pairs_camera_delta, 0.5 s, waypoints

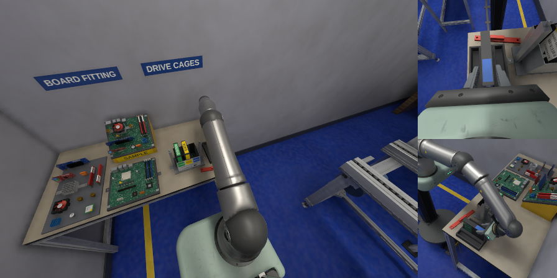R 27 -23 916, 24 96 10, -93 26 -24, 38. Camera 783, 0 -67 -74

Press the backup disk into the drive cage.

position x=+0 y=+35 z=+39
